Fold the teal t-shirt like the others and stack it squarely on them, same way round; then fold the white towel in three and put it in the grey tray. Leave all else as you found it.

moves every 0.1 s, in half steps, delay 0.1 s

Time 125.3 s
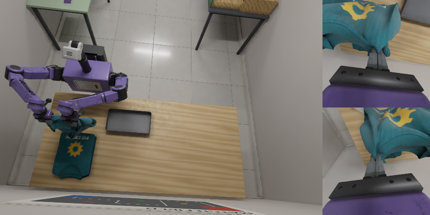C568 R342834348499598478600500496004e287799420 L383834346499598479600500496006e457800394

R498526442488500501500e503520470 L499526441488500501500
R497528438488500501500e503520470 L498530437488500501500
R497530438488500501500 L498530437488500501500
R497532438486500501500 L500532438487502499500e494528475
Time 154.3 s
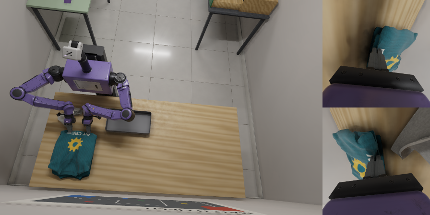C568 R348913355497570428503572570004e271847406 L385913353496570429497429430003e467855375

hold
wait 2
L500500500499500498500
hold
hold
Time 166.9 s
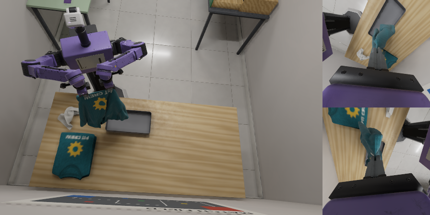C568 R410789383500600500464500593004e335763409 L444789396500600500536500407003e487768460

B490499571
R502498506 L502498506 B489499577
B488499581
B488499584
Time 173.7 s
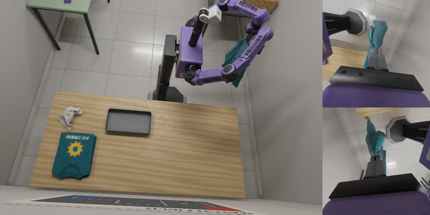C568 R686789477500600500400500505003e633763419 L688789514500600500600500496002e647768578

B510500463
R501500494 L502500496 B512500456
B514500449
L498498497 B516500444
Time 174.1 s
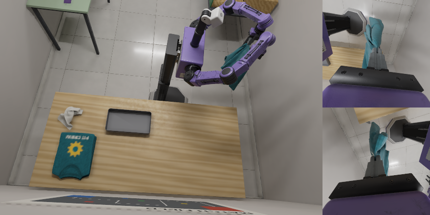C568 R687789466500600500401500514003e628763413 L693789503500600500599500487002e657768571

B517499437
B518499432
B520499426
R498500497500502500500 L498500497 B522499423
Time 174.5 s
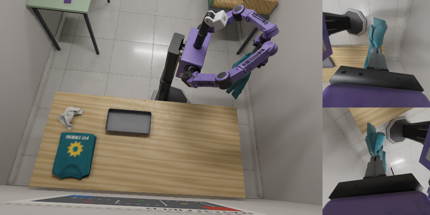C568 R686789446500600500405500530003e619763404 L698789481500600500595500470002e674768554

L499500498500502500500 B523498417
B523498414
B524498411
B525498410
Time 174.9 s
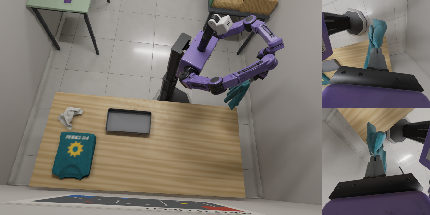C568 R680790421500600500414500551003e605763394 L699789453500600500586500450002e692768529

B526498407
B526498406
B526498405
R497498500 B526498405
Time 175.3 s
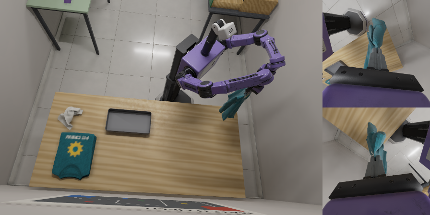C568 R667790394500600500429500571003e588763387 L693789421500600500571500430002e705768497

B525497406
L496498501 B525497408
B525497411
B524498415
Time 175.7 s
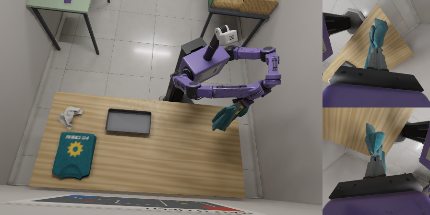C568 R649790374500600500447500585003e568763386 L680789394500600500553500415002e709768461

B523498418
B522498421
B521498425
B519498431
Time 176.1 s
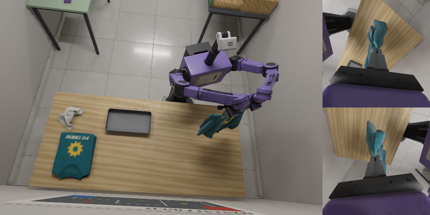C568 R626789358500600500468500595003e550763388 L661789370500600500532500405003e705768429

B518498436
R502498503 B517498442
B515499448
L504500502 B513499455
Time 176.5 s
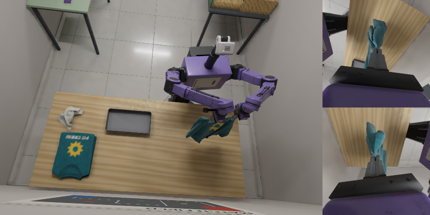C568 R602789348500600500489500599003e537763393 L639789353500600500511500401003e697768404

B511499461
B509499467
B507499475
B505499482
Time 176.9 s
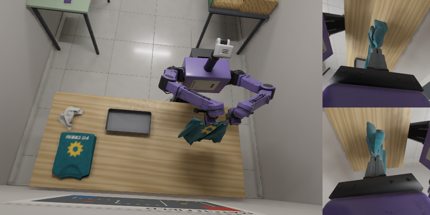C568 R590789345500600500500500600003e530763397 L627789345500600500500500400003e690768390

B503499489
R506500501 L504498502500498500500
hold
hold
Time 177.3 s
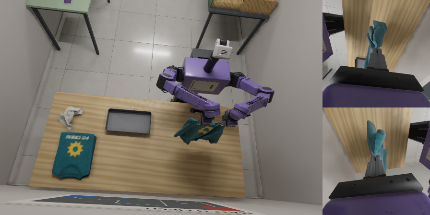C568 R586789344500600500504500600003e527763398 L623789343500600500497500400003e687768386

hold
hold
hold
B500500500
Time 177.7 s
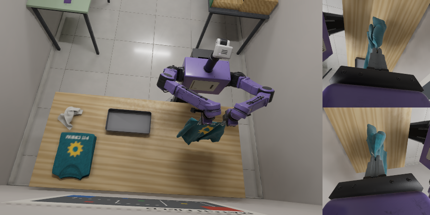C568 R586789345500600500504500600003e528763398 L623789344500600500497500400003e687768386

hold
hold
hold
hold
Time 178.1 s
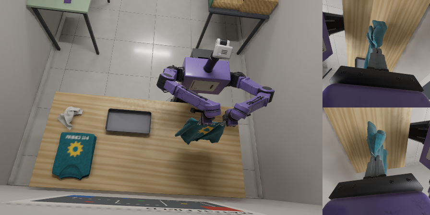C568 R586789345500600500504500600003e528763398 L623789344500600500497500400003e687768386

hold
hold
hold
hold
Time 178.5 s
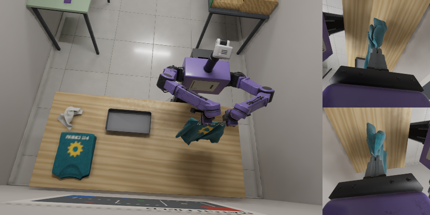C568 R586790345500600500504500600003e528763398 L623789344500600500497500400003e687768386

hold
hold
hold
hold
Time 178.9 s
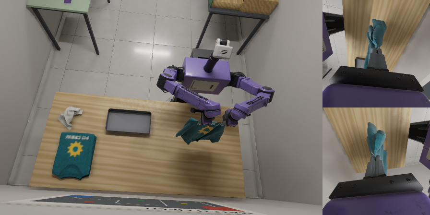C568 R586789345500600500504500600003e528763398 L623789344500600500497500400003e687768386

hold
hold
hold
hold
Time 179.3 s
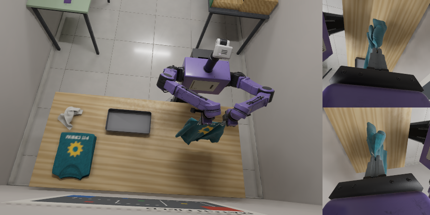C568 R586789345500600500504500600003e528763398 L623789344500600500497500400003e687768386

hold
hold
hold
hold
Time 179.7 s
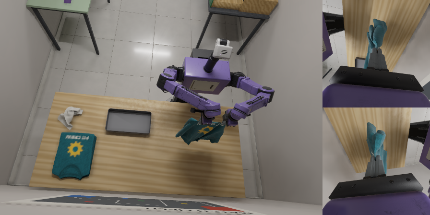C568 R586789345500600500504500600003e528763398 L623789344500600500497500400003e687768386

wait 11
R501502512 L503502510
R505506524 L505506524
R507512544 L509512543
R512518561 L512518561
R514526577 L515526575
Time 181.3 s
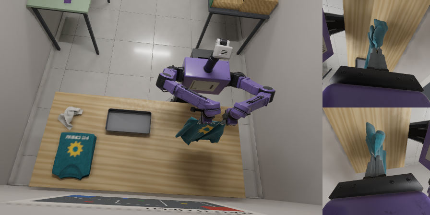C568 R587790347500600500504500600003e526763399 L624790346500600500497500400003e689768387

R515532585e461500521 L519534583e560512518
R515540585 L518542586500502500500e559518516
R514546584 L519546583e555522514
R512550578 L515552578
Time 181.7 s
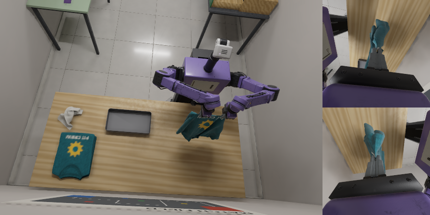C568 R589795359500600499504501600003e520762402 L626795358500600500497500400003e698769390

R511554573 L515554571
R511556569 L512556568
R509558563 L512560561
R507562557 L510564557
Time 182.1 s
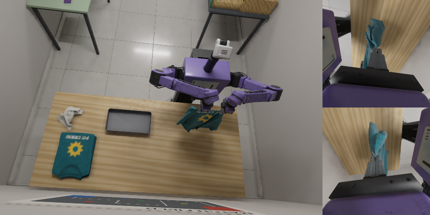C568 R591803371500600499504501600003e516763405 L629803369500600499497499400003e706772392

R506568552 L508570551e530530498
R504576549e480520490 L505576548e525534494
R501582546 L504582546e522538489
R501588542 L502588540
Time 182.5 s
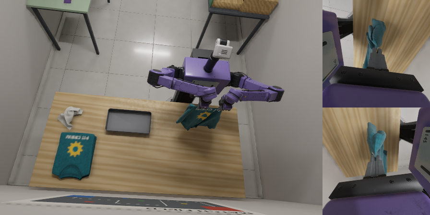C568 R592813379500600500504500600003e513765405 L630813378500600500497500400003e711777392

R499588533 L500588534
R500586520 L500584520
R500580503 L500580503
R498574477e501532467 L500574476
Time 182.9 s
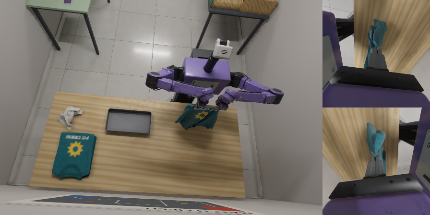C568 R592827385500600500504500600003e510769402 L630827383500600500497500400003e713782391

R497568452e502538462 L499570451e499548471
R498566432e505542459 L498566432e495550469
R497564425e508542460 L497566425e493552470
R497564425e508542464 L497566425e493548473
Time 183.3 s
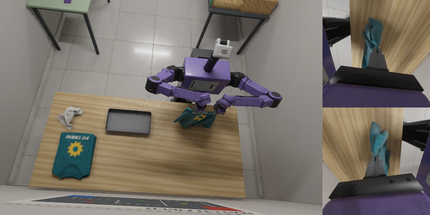C568 R592838380500600500504500600003e510774397 L630838378500600500497500400003e713789387

R496566431e510542466 L498566432e492548476
R497566435e508544467 L497566435
R498568437 L498566437
R498568437 L498568437
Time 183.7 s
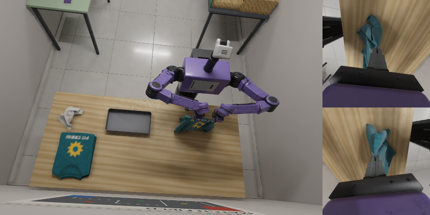C568 R592849369500600501504499600003e512781391 L630849367500600501497501400003e712796383

R497570438 L498570437
R497570438 L500570438
R497570438 L498570440e487548482
R497570438e514550472 L500570438
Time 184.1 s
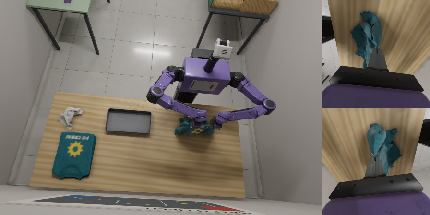C568 R591859359500600500504500600003e514787387 L629859358500600501497501400003e710803379

R498568437 L497570438
R498568437 L498568437
R497568435 L498568437
R496568436 L498568437
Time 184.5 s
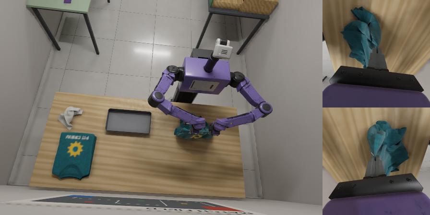C568 R591870350500600501504499600003e517795382 L629870348500600501497501400003e707810377

R497568435e523550478 L497566435e475544483
R497566435e525552480 L499566434
R499566434e526554481 L498566432
R496566434 L498566432
